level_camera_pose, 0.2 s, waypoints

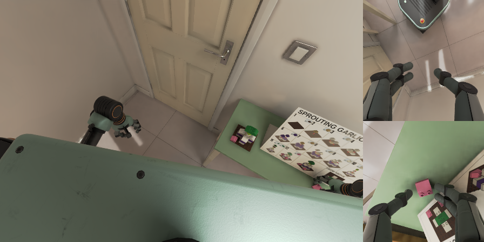R 706 797 4, 16 99 7, -10 -5 99, 44, tips 0 -31 145, 12 30 147, -12 30 146. L -254 663 257, 0 100 0, -86 0 -52, 42, tips 0 30 146, 12 -29 147, -12 -28 146. Base. Camera 1571, 0 90 43, 100 0 0
R676699251516599507490495599044t500500500i500500500m500500500 L436666314500600500414500448042t500500500i500500500m500500500 B500500500

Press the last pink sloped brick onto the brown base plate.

R676702251516599506490495599044m500500501 Lt500499500
